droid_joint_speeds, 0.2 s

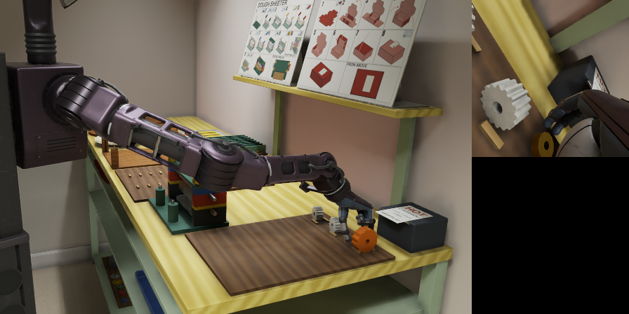R joints 49 56 -45 53 44 -50 9, 558 -550 26, -9 -30 -95, 96 -28 0, 42, tips 12 12 104, 20 67 105, 5 67 105, -8 34 55, -18 33 50. Torso joints 691. Base. Camera -362 -1057 486, 68 69 -26, 72 -70 3

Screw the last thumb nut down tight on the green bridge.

[-0.01, 0.00, 0.00, 0.00, -0.01, 0.01, 0.01, 0.48, 0.000, 0.000, 0.000, 0.000, 0.000, 0.000, 0.000, 0.000, 0.000, 0.000, 0.000, 0.000, 0.000, 0.000, 0.000, 0.000, 0.000, 0.000, 0.00]
